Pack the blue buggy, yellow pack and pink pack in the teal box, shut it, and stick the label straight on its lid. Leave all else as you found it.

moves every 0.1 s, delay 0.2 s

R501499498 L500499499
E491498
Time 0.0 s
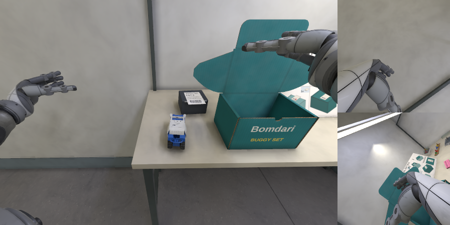C534 R553507333456502590590499544104t509490633i525612635m507613635r489613631e632508255 L413538359566497575575504434104t509510633i525388635m506387635r489387631e370612265 E524534

E468494
R500499499 E434488
E400482
E374478
E361475
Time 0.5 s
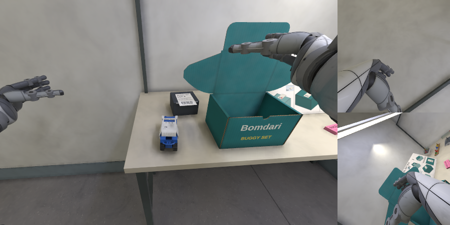C533 R542507337447502585585499553104t509490633i525612635m507613635r489613631e629508268 L401539350558497581581504442104t509510633i525388635m506387635r489387631e367613252 E518533

E364476
E382479
E413484
hold
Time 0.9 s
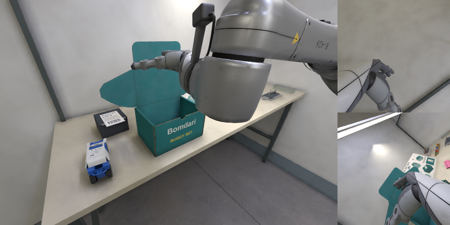C527 R481509343411502546546499589104t509490633i525612635m507613635r489613631e591510328 L353541282508497600600504492104t509510633i525388635m506387635r489387631e373615180 E488527

hold
hold
hold
hold
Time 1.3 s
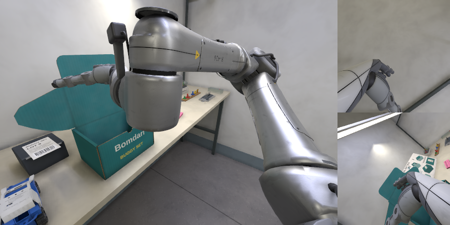C524 R448510333402502518518499598104t509490633i525612635m507613635r489613631e557511350 L343542236479497598598504521104t509510633i525388635m506387635r489387631e393616145 E471524

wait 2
L502498500
R502497500 L502496500
R502493500e500495500 L502493500e500494500
R502489499e500490501 L501489499e501490500
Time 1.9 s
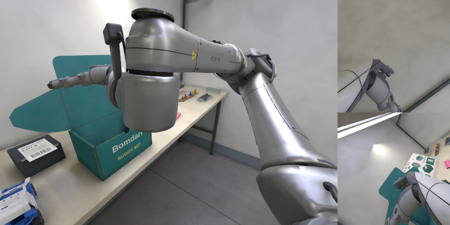C524 R447510332402502518518499598104t509490633i525612635m507613635r489613631e556511351 L343542235478497598597504522104t509510633i525388635m506387635r489387631e393616145 E470524

R502486499e499485501 L501485499e502486501
R501483499e499483501 L502482499e501483501
R501479500e500480500 L502478500e500479500
R502475500e500478500 L502475500e498477500
